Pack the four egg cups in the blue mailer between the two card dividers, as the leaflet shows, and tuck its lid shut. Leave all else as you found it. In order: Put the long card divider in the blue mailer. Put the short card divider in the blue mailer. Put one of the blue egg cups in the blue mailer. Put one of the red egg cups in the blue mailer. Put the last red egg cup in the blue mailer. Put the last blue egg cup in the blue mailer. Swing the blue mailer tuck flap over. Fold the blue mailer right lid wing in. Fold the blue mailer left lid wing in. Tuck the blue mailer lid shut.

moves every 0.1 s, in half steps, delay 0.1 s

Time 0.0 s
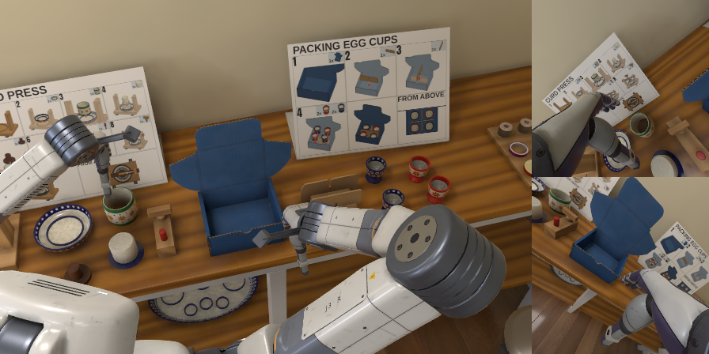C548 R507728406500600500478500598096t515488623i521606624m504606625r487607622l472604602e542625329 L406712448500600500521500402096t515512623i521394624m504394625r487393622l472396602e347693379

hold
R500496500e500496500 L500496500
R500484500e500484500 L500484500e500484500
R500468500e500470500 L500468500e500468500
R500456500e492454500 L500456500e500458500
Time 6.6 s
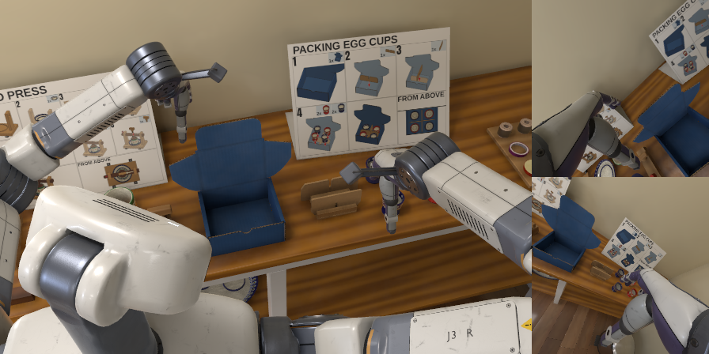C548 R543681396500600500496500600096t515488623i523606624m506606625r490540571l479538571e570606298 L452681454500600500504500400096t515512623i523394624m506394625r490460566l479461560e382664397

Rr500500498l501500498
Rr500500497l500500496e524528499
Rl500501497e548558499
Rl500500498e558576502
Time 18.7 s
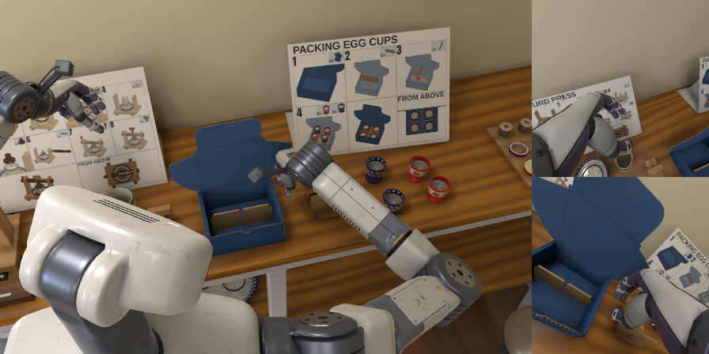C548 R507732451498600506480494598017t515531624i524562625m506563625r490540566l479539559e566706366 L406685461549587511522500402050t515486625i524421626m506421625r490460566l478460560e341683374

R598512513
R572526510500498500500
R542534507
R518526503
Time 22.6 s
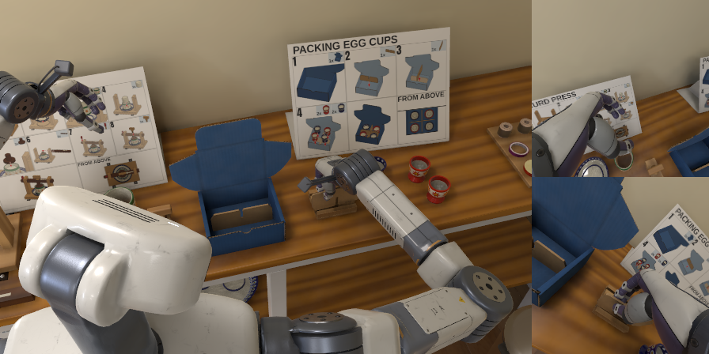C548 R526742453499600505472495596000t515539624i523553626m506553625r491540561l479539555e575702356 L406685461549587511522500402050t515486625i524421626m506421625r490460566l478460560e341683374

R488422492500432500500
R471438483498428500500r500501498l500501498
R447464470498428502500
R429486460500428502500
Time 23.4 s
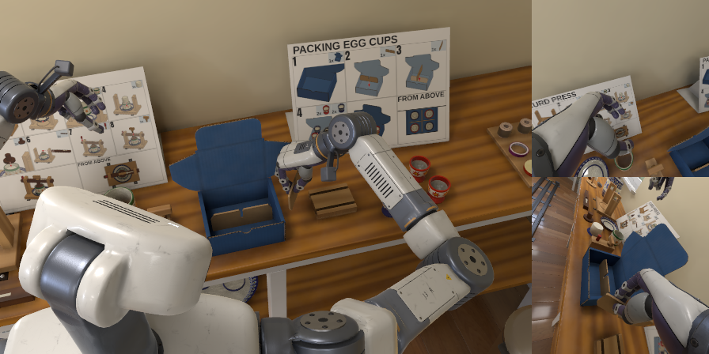C548 R507726444495600502406495533000t515539624i523553626m506553625r490541557l479541552e570697368 L406685461549587511522500402050t515486625i524421626m506421625r490460566l478460560e341683374

R403504483498434500500
R407506485500440502500
R420508490500462502500
R434512496
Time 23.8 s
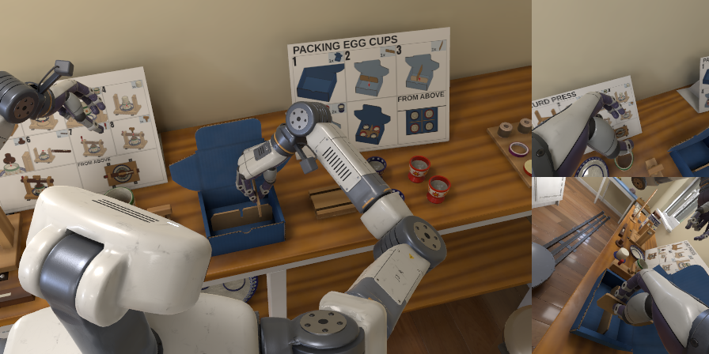C548 R484728440494600499402494482000t515539624i523553626m506553625r490542556l478542551e554699381 L406685461549587511522500402050t515486625i524421626m506421625r490460566l478460560e341683374

R464508499
R488504498
hold
hold
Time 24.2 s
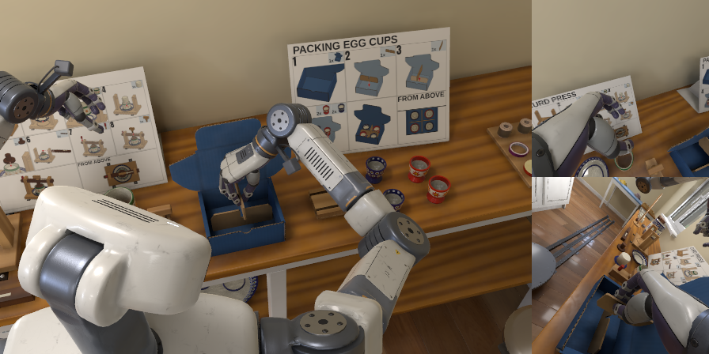C548 R478729440494600499402494480000t515539624i523553626m506553625r490542556l478542551e548700384 L406685461549587511522500402050t515486625i524421626m506421625r490460566l478460560e341683374

hold
hold
R502516500496502504500
R504530500492504506500
R502536500494504506500
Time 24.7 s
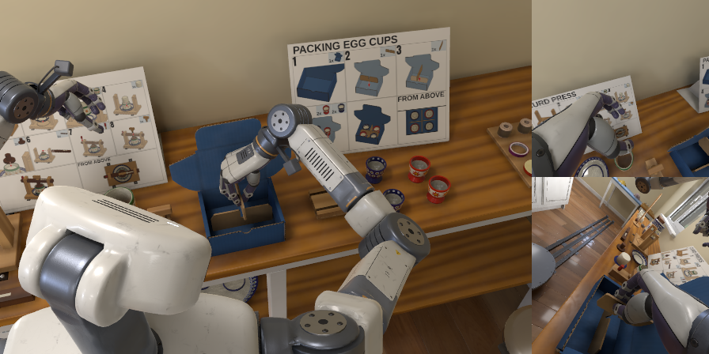C548 R478730440493600498402493480000t515539624i523553626m506553625r490542556l478542551e548701384 L406685461549587511522500402050t515486625i524421626m506421625r490460566l478460560e341683374

R500532500
R500532498500500500500
R500530500
R500532500
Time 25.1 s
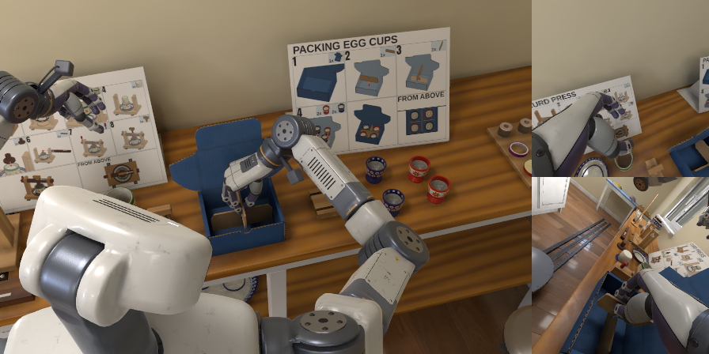C548 R478737440491599495402490482000t515539624i523553626m506553625r490542556l478542551e548704382 L406685461549587511522500402050t515486625i524421626m506421625r490460566l478460560e341683374

R500532500e500504496
R500532500
R500530500
R500532500
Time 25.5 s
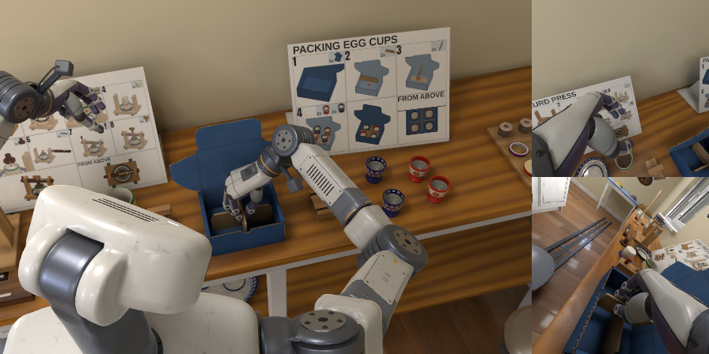C548 R478744440491599495402490482000t515539624i523553626m506553625r490542556l478542551e547706381 L406685461549587511522500402050t515486625i524421626m506421625r490460566l478460560e341683374

R500528500
R500518500
hold
hold
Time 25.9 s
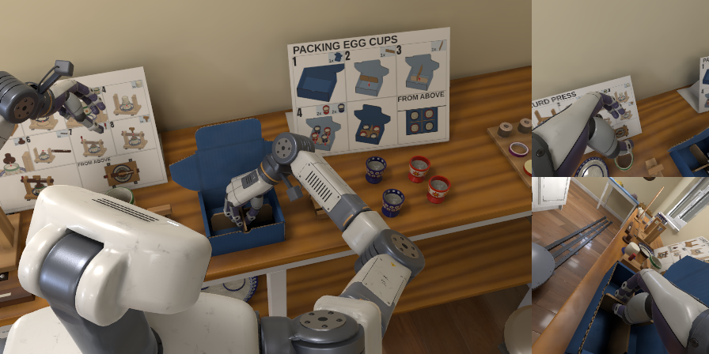C548 R478749440491599495402490482000t515539624i523553626m506553625r490542556l478542551e546708380 L406685461549587511522500402050t515486625i524421626m506421625r490460566l478460560e341683374

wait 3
R502500500
hold
Rt502518493r500501499
hold
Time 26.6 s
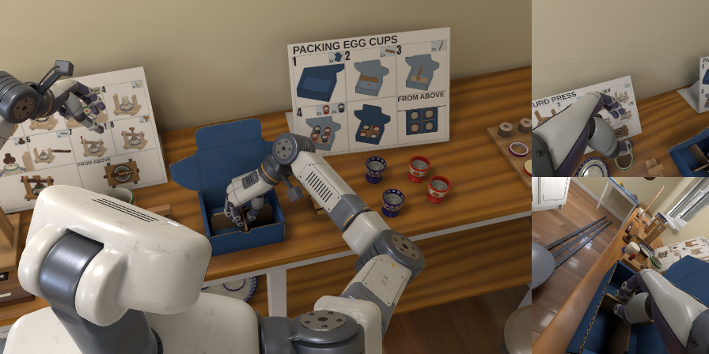C548 R478749440491599495402490482000t515539624i523553626m506553625r490542556l478542551e547708380 L406685461549587511522500402050t515486625i524421626m506421625r490460566l478460560e341683374

hold
Rt501509497i499494498m500495498
Rt501500500i500501500m500499500
Rt500498500i500502500m500502500
Rt500497500i500505501m500504500
Rt500493500i500510500m500509500r500498502l500499501
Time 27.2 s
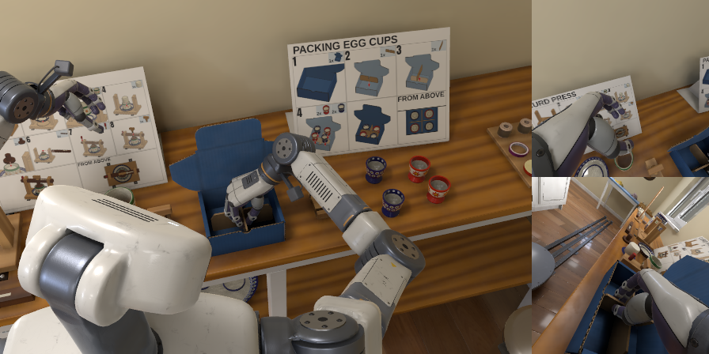C548 R478749440491599495402490482003t515537624i523554626m506555625r490543556l478542551e547708380 L406685461549587511522500402050t515486625i524421626m506421625r490460566l478460560e341683374

Ri500508499r500499504l500498505
Rt500497500r500497505l500499504
Ri500501500m500501500r500499506l501498504
R500488500l501498503
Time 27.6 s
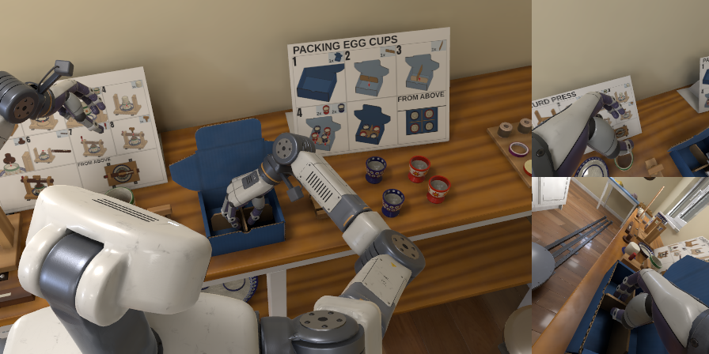C548 R478749440491599495402490482017t515531624i523563625m506563626r490540560l478540555e547708380 L406685461549587511522500402050t515486625i524421626m506421625r490460566l478460560e341683374

R500466500r500501503l501499503
R504440502500502500500r500500502
R510420506502504500500r500500502l500500502
R530430513504520498500
